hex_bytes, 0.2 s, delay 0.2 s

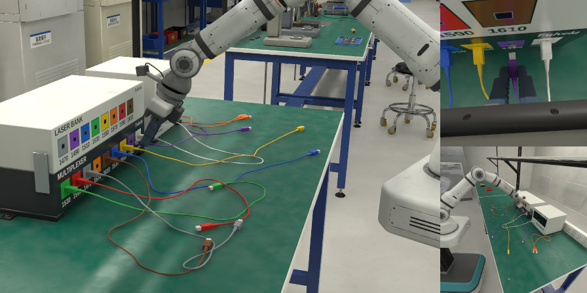R -163 455 1391, -43 90 12, 26 -1 96, 11. Base. Camera 521, 1 32 95, 100 -3 0

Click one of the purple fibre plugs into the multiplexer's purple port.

837803822800800800FEF800800800
